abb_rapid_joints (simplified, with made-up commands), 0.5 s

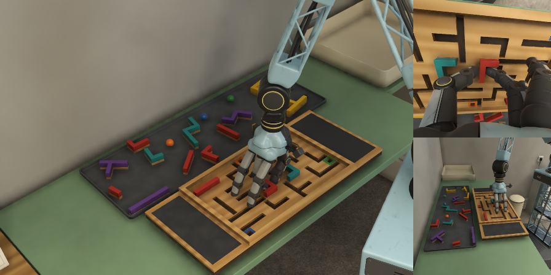R joints 39 38 27 131 -38 18 -50, 521 -101 65, 2 8 -100, 34 94 9, 13, tips 0 -19 176, 30 100 174, 0 18 178, -30 100 174. Torso joints 547. Base. Camera -21 1083 1231, 42 -67 -61, -88 -48 -7
MoveAbsJ [39.1,37.6,27.2,131.4,-38.1,18.4,-50.4], v10, fine, tool0;
g_MoveTo 13.2;
Set_thumb [0.0,-18.7,175.7];
Set_index [30.3,99.9,173.7];
Set_middle [0.0,17.8,178.3];
Set_ring [-30.3,100.4,174.0];
Set_torso [547.3];
Set_base [0.0,0.0,0.0];

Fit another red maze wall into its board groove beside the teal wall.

MoveAbsJ [40.7,36.4,29.1,131.2,-36.6,20.0,-51.3], v20, fine, tool0;
g_MoveTo 17.8;
Set_thumb [0.0,-22.1,175.6];
Set_index [30.3,106.9,169.7];
Set_middle [0.0,19.0,178.3];
Set_ring [-30.3,107.4,170.0];
Set_base [0.1,0.0,0.0];
